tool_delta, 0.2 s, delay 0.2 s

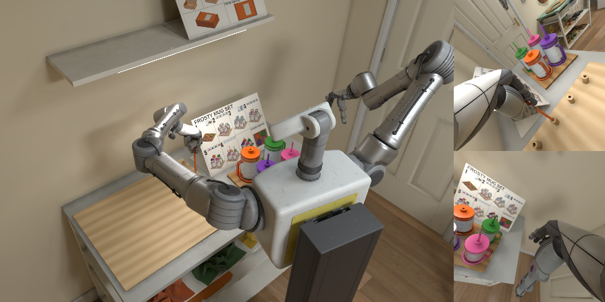R 470 934 1362, 0 100 0, -42 0 91, 104, tips 9 -10 133, 25 112 135, 7 113 135, -11 113 131. L -142 1127 1345, 3 100 1, -94 3 -34, 0, tips 17 -41 134, 26 -56 136, 7 -54 135, -11 -44 67. Base. Camera 1320, 0 64 76, 100 -1 0

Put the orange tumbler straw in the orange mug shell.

R500500500 L500500485t501495499i499503499m500502499r500500500 B500500500
